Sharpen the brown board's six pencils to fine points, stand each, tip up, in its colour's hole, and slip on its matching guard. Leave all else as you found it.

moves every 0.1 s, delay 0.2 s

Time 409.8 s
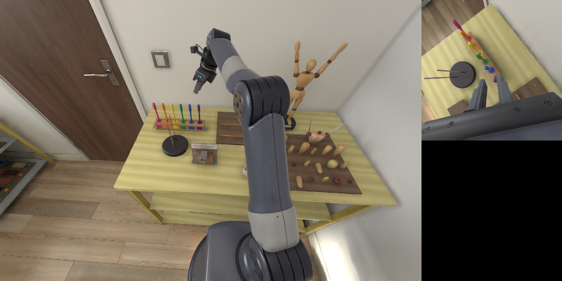C550 R485601410462591517540499592022e526549317 E504550

done
